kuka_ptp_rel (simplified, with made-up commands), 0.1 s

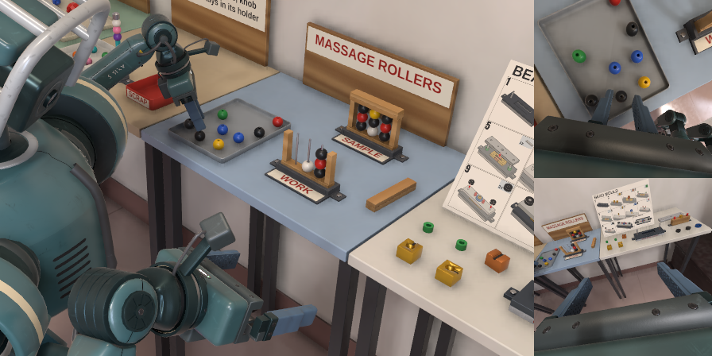R joints 50 58 -5 141 -91 76 23, 374 -157 273, 62 66 -42, 73 -68 0, 110. L joints -46 45 82 114 -105 103 -11, 202 599 54, 35 7 -93, 19 -98 0, 33. Torso joints 278. Base. Camera 385 -776 820, -2 84 -55, 100 5 4

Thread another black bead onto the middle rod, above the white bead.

R: PTP_REL {A1 -0.05, A2 0.01, A3 0.04, A4 0.00, A5 0.01, A6 -0.02, A7 -0.03}
L: PTP_REL {A1 0.01, A2 -0.98, A3 -1.22, A4 0.23, A5 -0.75, A6 -1.19, A7 -0.42}
